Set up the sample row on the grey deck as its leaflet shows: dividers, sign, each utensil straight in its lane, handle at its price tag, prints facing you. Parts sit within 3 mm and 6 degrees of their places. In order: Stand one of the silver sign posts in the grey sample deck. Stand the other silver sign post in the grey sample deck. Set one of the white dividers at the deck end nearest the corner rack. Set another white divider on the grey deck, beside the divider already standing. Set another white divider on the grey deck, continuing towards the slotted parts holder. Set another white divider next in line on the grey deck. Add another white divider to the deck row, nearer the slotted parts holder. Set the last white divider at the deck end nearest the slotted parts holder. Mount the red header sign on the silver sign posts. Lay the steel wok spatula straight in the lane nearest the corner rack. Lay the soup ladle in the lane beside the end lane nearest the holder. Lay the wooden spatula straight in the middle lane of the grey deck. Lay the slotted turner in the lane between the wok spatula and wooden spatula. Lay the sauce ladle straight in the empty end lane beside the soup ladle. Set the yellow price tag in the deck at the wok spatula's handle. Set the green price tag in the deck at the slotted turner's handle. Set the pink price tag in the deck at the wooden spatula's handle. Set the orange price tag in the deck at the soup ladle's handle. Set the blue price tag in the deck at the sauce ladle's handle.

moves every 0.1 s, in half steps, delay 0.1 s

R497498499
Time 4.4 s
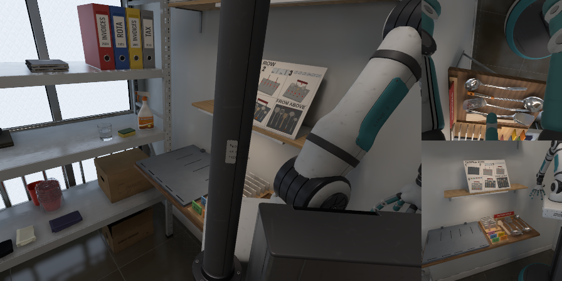C524 R657624390500600500400500504158t500410647i585472647m553573647r447573647l415472647e589489365

R497486499t500504500i496501500m498497500r502497500l504501500
R500466500t500507500i493502500m496494500r504494500l507502500
R500442500t500510500i491503500m494492500r506492500l509503500
R497420499t500510500i491503500m494492500r506492500l509503500
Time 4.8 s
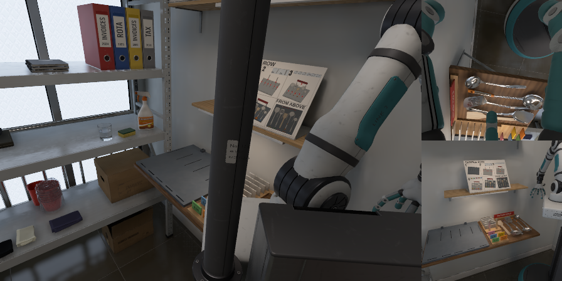C524 R657619390500600500400500504152t500416647i580474647m549568647r451568647l420474647e587488365

R497410499t500508500i491503500m494492500r506492500l509503500
R497408499t500506500i490503500m494492500r506492500l510503500
R500422500t500505500i490504500m494491500r506491500l510504500
R500444500t500506500i490504500m494491500r506491500l510504500
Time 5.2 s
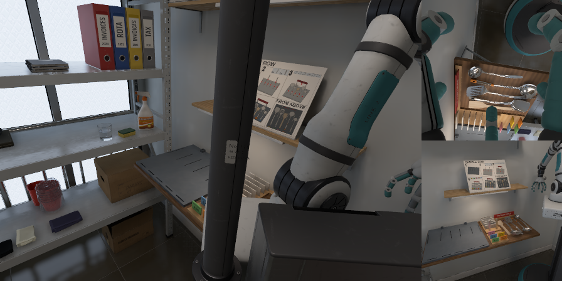C524 R657598390500600500400500504125t500428647i566478647m541556647r459556647l434478647e575483360

R500468500t500507500i490503500m494491500r506491500l510503500
R500486500t500507500i489503500m493491500r507491500l511503500
Rt500508500i489503500m493491500r507491500l511503500
Rt500508500i489504500m493491500r507491500l511504500
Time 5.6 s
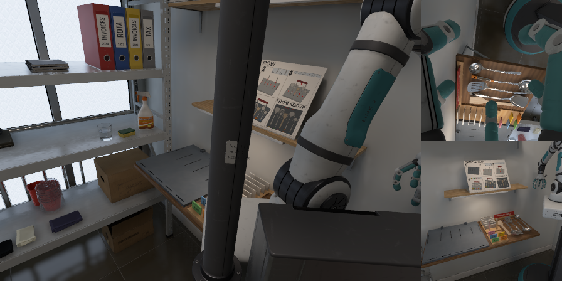C524 R657594390500600500400500504101t500437647i553482647m533545647r467545647l447482647e573482359

Rt500509500i489504500m493491500r507491500l511504500
Rt500508500i489504500m493491500r507491500l511504500
Rt500509500i489503500m493491500r507491500l511503500 B500502498
Rt500510500i489503500m493490500r507490500l511503500 B501507495
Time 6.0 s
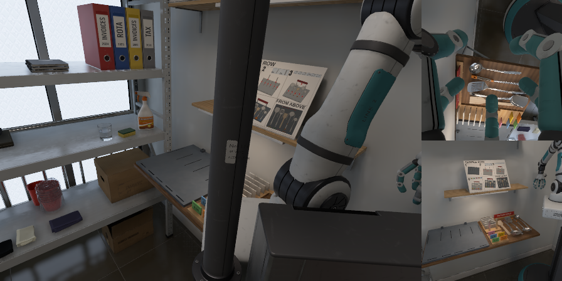C524 R657594390500600500400500504076t500447647i540487647m525534647r475534647l460487647e573482359

Rt500511500i489503500m493490500r507490500l511503500 B502515490
Rt500511499i494502499m497495499r503495499l506502499 B503522484
Rt500511499i495502499m497496499r503496499l505502499 B503529479
Rt500511500 B504535475
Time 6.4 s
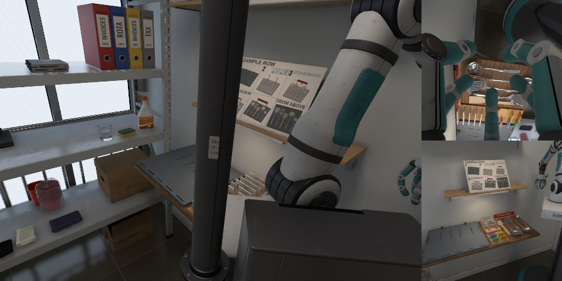C524 R652594387500600500400500508054t500460647i531490647m519526647r481526647l469490647e568482360

Rt500503499i494502498m496495498r504495498l506502498 B505541471
Rt500499500i501500500m500500501r500500501l499500500 B506546466
Rt500502500i501500501m501501501r499501501l499500501 B507551462
Rt500506499i494502498m497495498r503495498l506502498 B508556459
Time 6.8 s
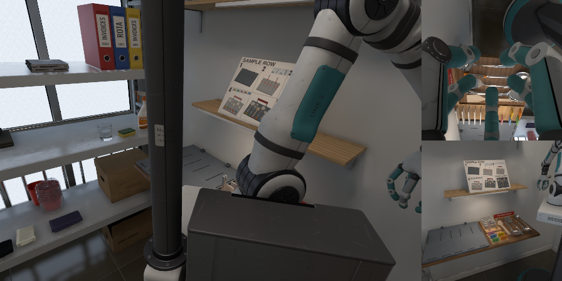C524 R637594380500600500401500517047t500465646i528491646m517524646r483524646l472491646e553482361

Rt500499500i501500500m500501500r500501500l499500500 B509560456
Rt500501501i501500501l499500501 B510564454
Rt500501501m502503501r498503501 B510567452
B510569450
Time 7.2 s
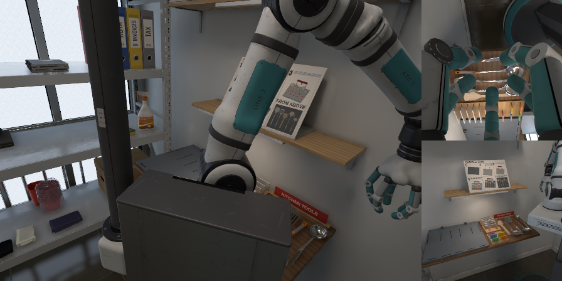C524 R616594374500600500405500530045t500468647i528491646m517524646r483524646l472491646e530482366

B511570448
B511571447
B511572447
B511571448
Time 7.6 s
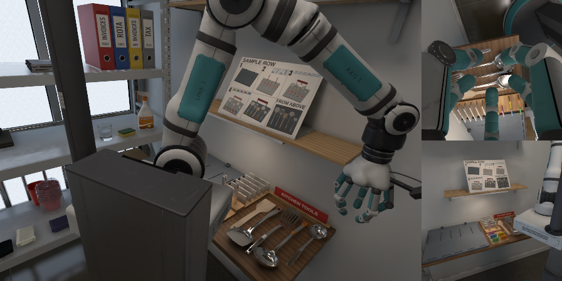C524 R588594370500600500411500546045t500470647i529491647m518525646r482525646l471491647e499482378

B510570449
B510568450
B510566451
B509563454
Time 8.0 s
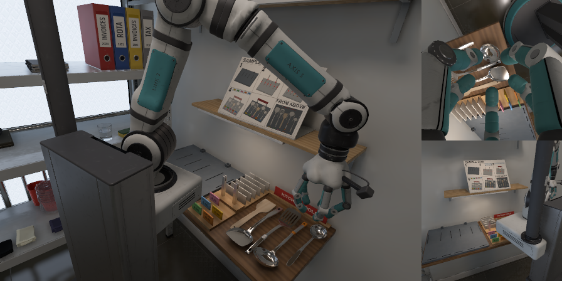C524 R562594370500600500420500559045t500470647i529491647m518525646r482525646l471491647e477482392

B508560457
R500500500 B508555460
B507550463
B506545467
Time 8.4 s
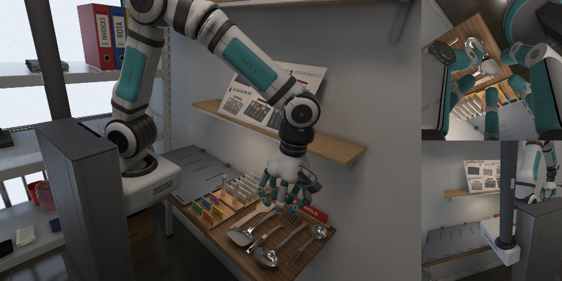C524 R544594373500600500427500568045t500470647i529491647m518525646r482525646l471491647e463482403

B505540471
B504533475
B503527480
B503520485
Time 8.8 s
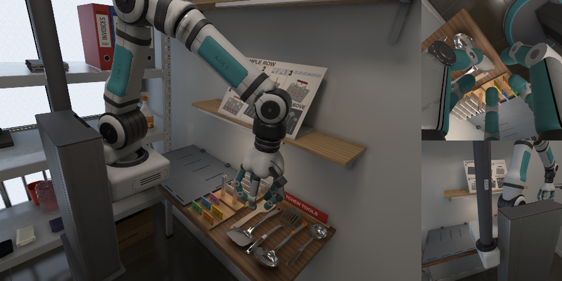C524 R531594377500600500433500574045t500470647i529491647m518525646r482525646l471491647e452482414

B502513490
B501506496
hold
hold
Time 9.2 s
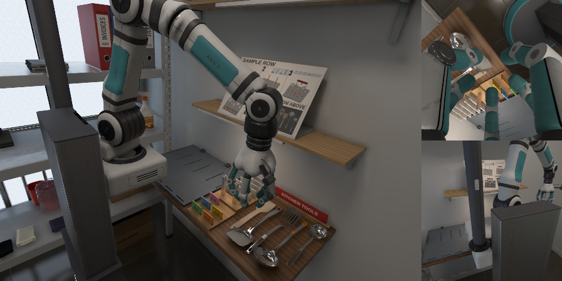C524 R528594378500600500434500575045t500470647i529491647m518525646r482525646l471491647e448482418

hold
hold
hold
hold
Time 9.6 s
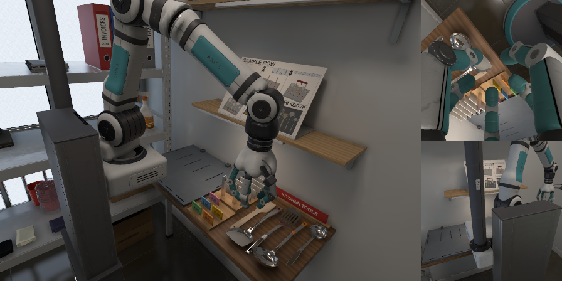C524 R528594377500600500434500575045t500470647i529491647m518525646r482525646l471491647e449482418

R500504500
R500514500e500514500
R497524501e497528501
R497530501e497536501
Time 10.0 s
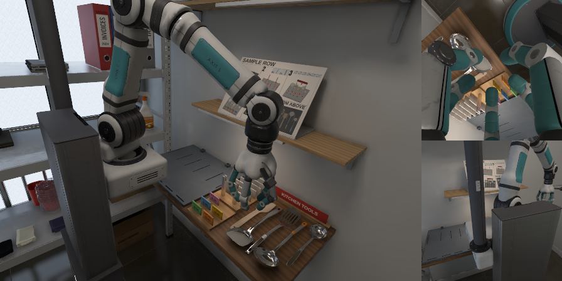C524 R528598378500600500434500575045t500470647i529491647m518525646r482525646l471491647e449485418

R500536500e500538500
R500546500e503542499
R499554502e505544498
R497548501e503542499
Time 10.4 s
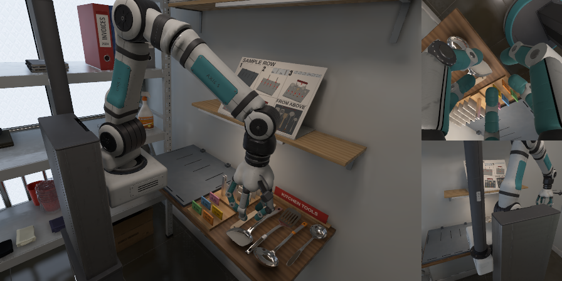C524 R528606378500600500434500575045t500470647i529491647m518525646r482525646l471491647e449492417

R498540499e500540500
R500536500e500540500
R500540500e500540500
R499538502e500540500
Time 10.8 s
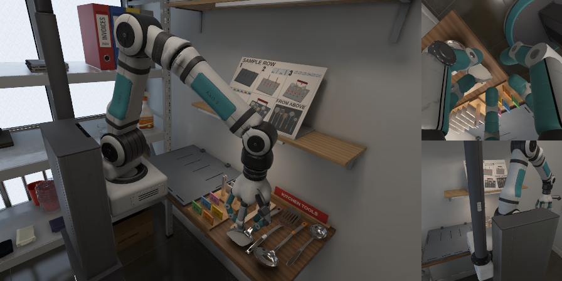C524 R528615378500600500434500575045t500470647i529491647m518525646r482525646l471491647e449501417

R497540501e500540500
R500538500e500540500
R500538500e500540500
R500536500e497540501
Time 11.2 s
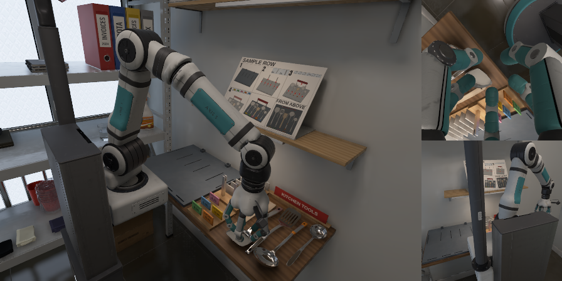C524 R528624378500600500434500575045t500470647i529491647m518525646r482525646l471491647e449509417

R497540501e499542502
R497542501e500542500
R500540500e500542500
R500540500e500542500
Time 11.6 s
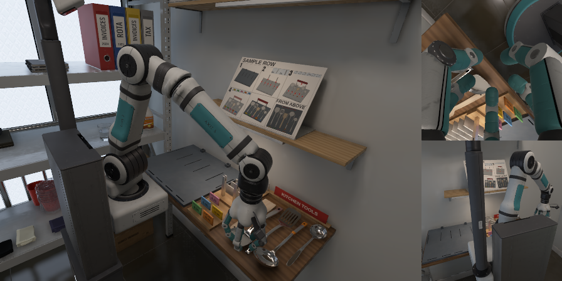C524 R528633378500600500434500575045t500470647i529491647m518525646r482525646l471491647e449518417

R498542499e500542500
R497538501e500542500
R499538502e499540502
R500538500e500540500
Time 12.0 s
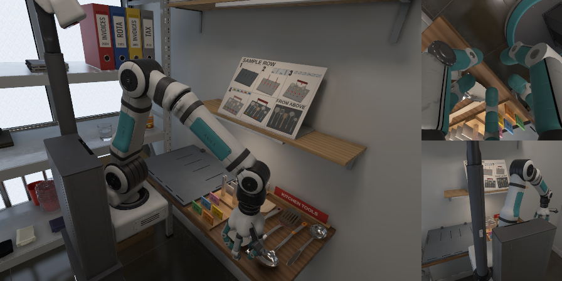C524 R528642378500600500434500575045t500470647i529491647m518525646r482525646l471491647e449528417

R500540500e500540500
R500540500e500540500
R499540502e500540500
R497538501e500540500
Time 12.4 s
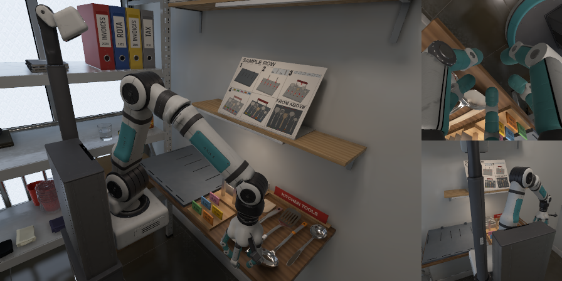C524 R528651378500600500434500575045t500470647i529491647m518525646r482525646l471491647e449536417

R498538499e498540499
R498536499e497540501
R500530500e495540502
R499522502e495534502
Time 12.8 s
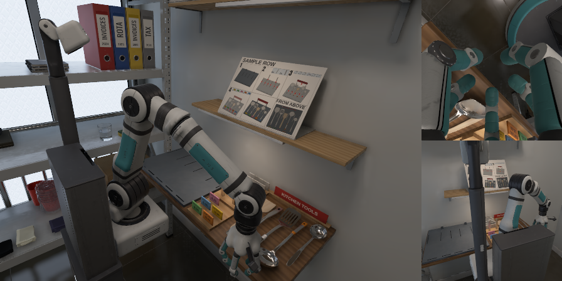C524 R528660377500600500434500575045t500470647i529491647m518525646r482525646l471491647e449547418

R499512502e497520501
hold
hold
R498502499
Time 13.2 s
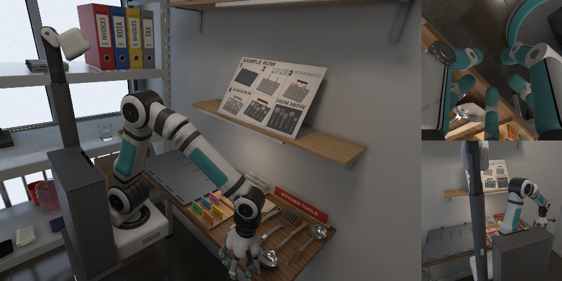C524 R528662378500600500434500575045t500470647i529491647m518525646r482525646l471491647e448550418

hold
hold
E501497
E509482
E521460
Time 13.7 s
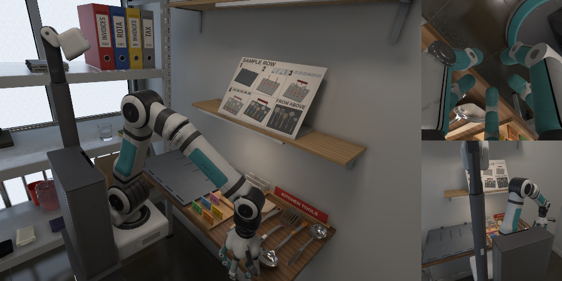C524 R528662377500600500434500575045t500470647i529491647m518525646r482525646l471491647e448550418

E528446
E525451
hold
hold
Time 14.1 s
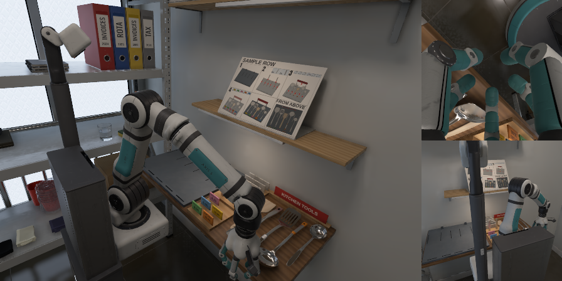C524 R528662377500600500434500575045t500470647i529491647m518525646r482525646l471491647e448550418

hold
hold
hold
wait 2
R498496524503510499500
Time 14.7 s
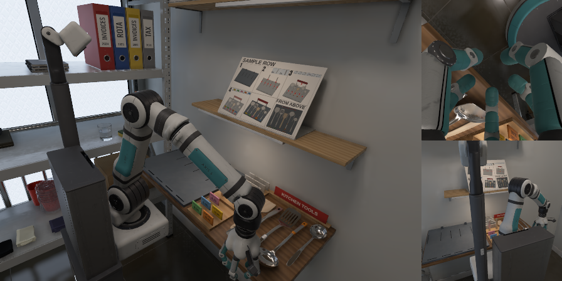C524 R528662377500600500434500575045t500470647i529491647m518525646r482525646l471491647e448550418

R496492553505520498500
R494486581509532500500
R494484602512540500500
R493482615513546498500
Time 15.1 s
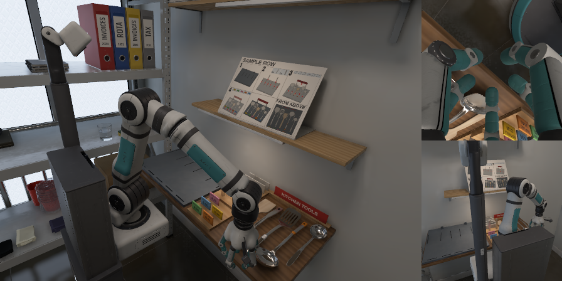C524 R527660391501600505449496586045t500470647i529491647m518525646r482525646l471491647e443548422

R492482621514548499500
R492482621514550499500
R492482621514550499500
R492482621516550500500
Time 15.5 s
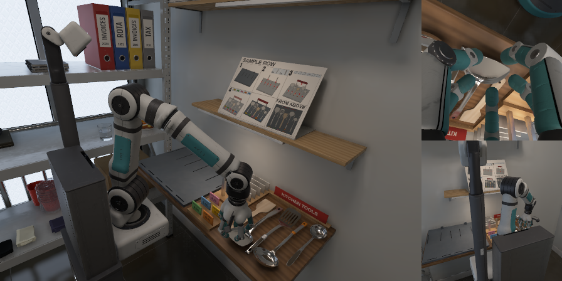C524 R526656417505599512483489598045t500470647i529491647m518525646r482525646l471491647e433547427

R491482623516548500500
R491480623517548498500
R492480621517550498500
R492482621514550499500
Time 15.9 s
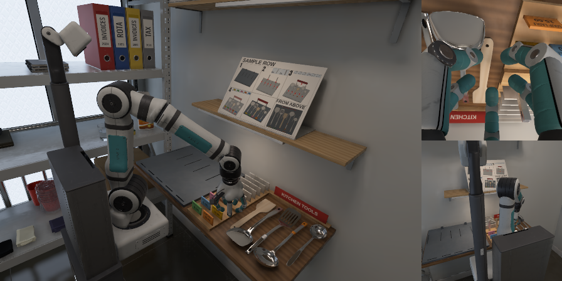C524 R524652444512597520519478596045t500470647i529491647m518525646r482525646l471491647e424547428

R492484621514548499500
R493484620517548498500
R493488615517546498500
R493494604514542499500
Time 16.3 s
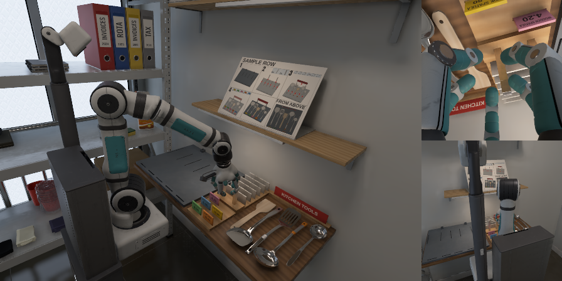C524 R522649470521595523551469580045t500470647i529491647m518525646r482525646l471491647e422547426

R493500590512536500500
R495504571510528499500
R497506551507520499500
R499502527505510498500
